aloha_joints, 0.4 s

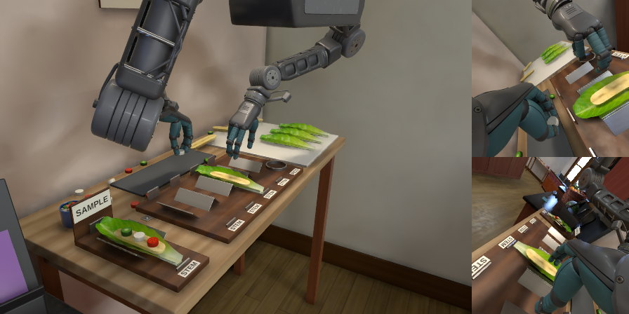R joints 11 55 -75 128 35 -40 -31, 186 -69 101, 13 2 -99, -12 99 1, 80, tips 15 -1 124, 24 94 125, 7 94 125, -10 40 65. L joints 3 29 -42 109 47 -62 -41, 332 39 95, 0 0 -100, -15 99 0, 16, tips 15 -30 125, 24 -61 126, 7 -62 125, -10 -42 60. Torso joints 583. Base. Camera -430 745 479, 57 -73 -37, -78 -62 2
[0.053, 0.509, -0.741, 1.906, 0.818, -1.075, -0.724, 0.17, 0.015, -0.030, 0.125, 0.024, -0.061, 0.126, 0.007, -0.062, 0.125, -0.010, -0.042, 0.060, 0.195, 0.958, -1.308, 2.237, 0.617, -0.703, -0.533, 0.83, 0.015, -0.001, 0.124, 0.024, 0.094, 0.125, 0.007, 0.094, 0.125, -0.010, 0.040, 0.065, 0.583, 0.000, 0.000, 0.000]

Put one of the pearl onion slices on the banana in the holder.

[-0.134, 0.541, -0.822, 2.086, 0.597, -1.029, -0.587, 0.02, 0.015, -0.036, 0.123, 0.023, -0.058, 0.124, 0.007, -0.060, 0.124, -0.010, -0.041, 0.060, 0.306, 1.230, -1.354, 2.221, 1.040, -0.526, -0.861, 0.83, 0.015, -0.001, 0.124, 0.024, 0.094, 0.125, 0.007, 0.094, 0.125, -0.010, 0.040, 0.066, 0.582, 0.000, 0.000, 0.000]
